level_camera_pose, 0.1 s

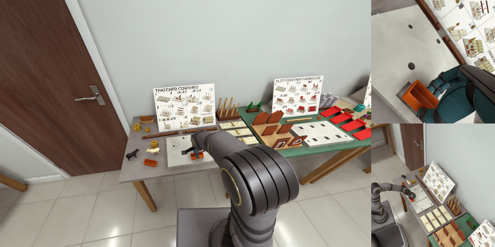R 62 600 402, 15 97 -19, -13 21 97, 25, tips 13 21 104, 20 59 105, 6 59 105. Base. Camera 662, 0 68 74, 100 0 0
R516650350515597481487521597025t500500500i500500500m500500500 B500500500

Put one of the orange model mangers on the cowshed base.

R516651351515597481488520597010t501516496i499491498m500492497
